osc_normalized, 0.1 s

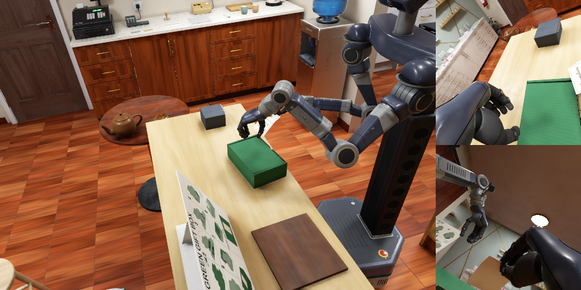R 469 -96 172, 82 49 -30, 26 15 95, 0, tips 15 38 124, 21 48 125, 4 50 124, -12 47 122, -27 49 110. L 605 97 204, 0 0 -100, -84 54 0, 30, tips 15 -24 124, 21 -69 126, 4 -70 125, -12 -70 122, -27 -72 109. Base. Camera 789 1099 914, -3 -80 -60, -99 10 -7

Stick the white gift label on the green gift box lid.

[0.063, 0.083, 0.006, -0.003, 0.011, -0.010, 1.00, 0.000, 0.000, 0.000, 0.000, 0.000, 0.000, 0.000, 0.000, 0.000, 0.000, 0.000, 0.000, 0.000, 0.000, 0.000, 0.000, 0.000, 0.000, 0.000, 0.000, 0.000, 0.37, 0.000, 0.000, 0.000, 0.000, 0.000, 0.000, 0.000, 0.000, 0.000, 0.000, 0.000, 0.000, 0.000, 0.000, 0.000, 0.000, 0.000, 0.000]
